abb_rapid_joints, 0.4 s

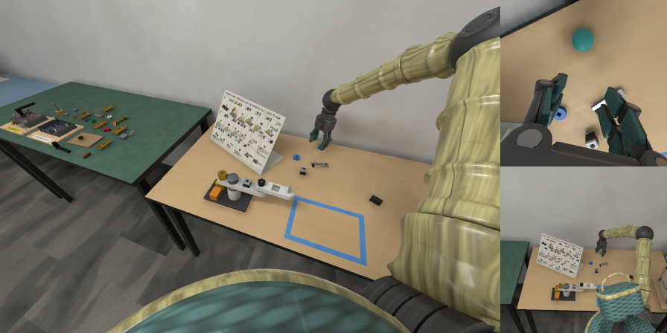R joints 130 42 8 83 -43 -50 75, 781 -582 95, 0 1 -100, -96 -27 0, 60. Torso joints 646. Base. Head -16 45. Camera 129 -24 697, 68 -19 -71, -27 -96 0
MoveAbsJ [129.5,42.0,7.9,82.6,-42.7,-50.3,75.3], vmax, fine, tool0;
g_MoveTo 60.2;
Set_torso [645.8];
Set_base [0.0,0.0,0.0];
Set_head [-15.9,45.0];

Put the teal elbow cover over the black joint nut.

MoveAbsJ [121.5,43.4,12.0,70.7,-40.9,-53.3,68.5], vmax, fine, tool0;
g_MoveTo 60.8;
Set_head [-15.8,45.0];
